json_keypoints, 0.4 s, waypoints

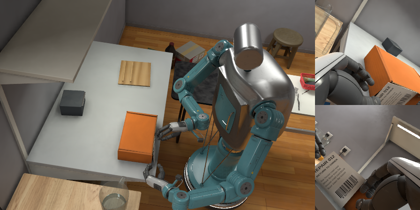R 499 68 852, 73 3 -68, 68 3 73, 13, tips 15 33 124, 21 60 125, 4 61 126. L 572 217 850, -26 -93 -25, -96 23 17, 22, tips 15 -28 125, 22 -66 125, 4 -65 125. Base. Camera 862 918 2054, -24 -65 -73, -96 25 10
{"right": {"points": [411.1, 65.1, 933.5, 488.0, 67.7, 840.0, 510.5, 68.6, 864.3], "thumb": [15.0, 32.6, 123.9], "index": [20.9, 60.3, 125.3], "middle": [4.1, 61.1, 125.7]}, "left": {"points": [603.8, 328.4, 880.3, 551.7, 221.5, 853.8, 592.4, 211.9, 846.7], "thumb": [14.8, -28.0, 124.7], "index": [21.5, -65.7, 125.2], "middle": [4.3, -65.2, 125.2]}, "base": [0.0, 0.0, 0.000]}

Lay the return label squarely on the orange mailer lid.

{"right": {"points": [411.1, 65.2, 933.6, 488.0, 67.8, 840.1, 510.4, 68.7, 864.3], "thumb": [15.1, 32.5, 123.9], "middle": [3.9, 60.8, 125.4]}, "left": {"points": [602.2, 323.5, 871.6, 550.2, 216.6, 844.6, 590.9, 207.1, 837.5], "thumb": [14.6, -28.1, 124.7], "index": [21.6, -65.6, 125.2], "middle": [4.2, -65.2, 125.2]}, "base": [-0.1, 0.0, 0.000]}
